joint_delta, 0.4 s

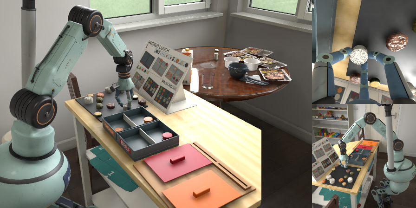R joints -49 34 96 -14 46 -43, 325 388 33, 1 -5 -100, -21 98 -5, 36, tips 0 -42 147, 16 10 148, -15 9 148. Torso joints 205. Base. Camera 196 -1033 752, 18 88 -45, 98 -20 0

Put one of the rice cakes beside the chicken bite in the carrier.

R499493499502508499485t500505499i500495500m501496500 B500500500
